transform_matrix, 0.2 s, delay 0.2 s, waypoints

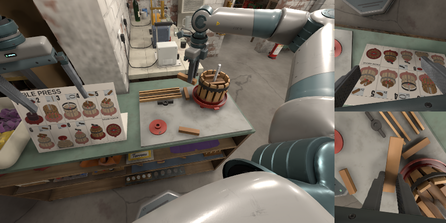R 565 -391 219, 0 1 -100, 44 -90 -1, 24. L 520 143 334, 0 0 -100, 0 100 0, 128. Base. Camera 125 -35 609, 58 -28 -76, -44 -90 0
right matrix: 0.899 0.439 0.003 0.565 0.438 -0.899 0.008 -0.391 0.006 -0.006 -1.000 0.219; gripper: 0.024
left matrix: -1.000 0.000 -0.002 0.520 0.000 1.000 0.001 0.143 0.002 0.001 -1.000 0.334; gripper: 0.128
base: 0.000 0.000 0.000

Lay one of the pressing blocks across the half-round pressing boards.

right matrix: 0.995 0.097 -0.004 0.544 0.097 -0.995 -0.001 -0.481 -0.004 0.001 -1.000 0.279; gripper: 0.000
left matrix: -1.000 0.000 -0.001 0.520 0.000 1.000 0.001 0.143 0.001 0.001 -1.000 0.334
